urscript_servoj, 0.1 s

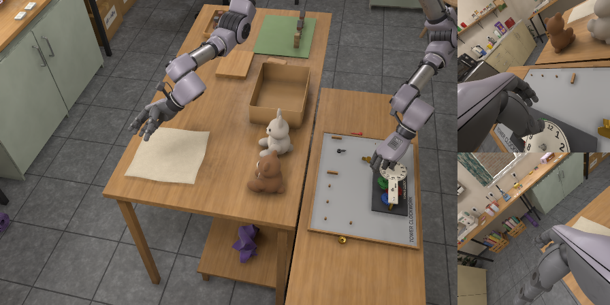R joints 48 -1 53 140 68 -34, 774 -276 354, 87 -8 -49, -31 -86 -40, 96, tips 15 -12 123, 26 105 124, 5 106 125, -16 106 122, -40 102 103. L joints -29 29 109 37 -42 -16, 313 366 120, -1 -2 -100, -94 34 0, 36, tips 15 -21 124, 23 -72 126, 5 -73 125, -11 -40 66, -27 -38 59. Torso joints 675. Base. Camera 1383 535 1305, -53 -41 -74, -55 83 -6
servoj([0.8389, -0.0227, 0.9250, 2.4378, 1.1953, -0.5971]) # right
rq_move(0) # right
set_thumb([0.015, -0.012, 0.123]) # right
set_index([0.026, 0.105, 0.124]) # right
set_middle([0.005, 0.106, 0.125]) # right
set_ring([-0.016, 0.106, 0.122]) # right
set_little([-0.040, 0.102, 0.103]) # right
servoj([-0.5076, 0.5133, 1.8938, 0.6493, -0.7274, -0.2863]) # left
rq_move(159) # left
set_thumb([0.015, -0.021, 0.124]) # left
set_index([0.023, -0.072, 0.126]) # left
set_middle([0.005, -0.073, 0.125]) # left
set_ring([-0.011, -0.040, 0.066]) # left
set_little([-0.027, -0.038, 0.059]) # left
set_torso([0.675])
set_base([0.000, 0.000, 0.0000])

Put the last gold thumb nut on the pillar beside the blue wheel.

servoj([-0.4812, 0.3800, 1.8822, 0.3274, -0.7374, 0.0272]) # left
set_index([0.023, -0.073, 0.125]) # left
set_ring([-0.012, -0.040, 0.066]) # left
set_base([0.000, 0.000, -0.0001])
